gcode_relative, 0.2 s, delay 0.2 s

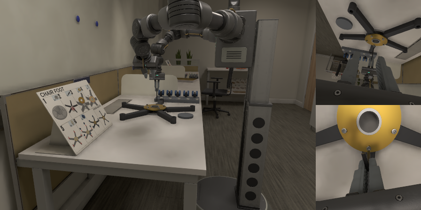R 527 -199 154, 0 1 -100, 96 28 0, 5. L 450 267 306, 0 -71 -71, 100 0 0, 30. Base. Camera 142 1365 429, 23 -94 -24, -97 -24 0

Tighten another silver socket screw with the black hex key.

T1 G91 G1 X-0.8 Y-0.3 Z0.7 A0.0 B0.0 C4.8 S0.0
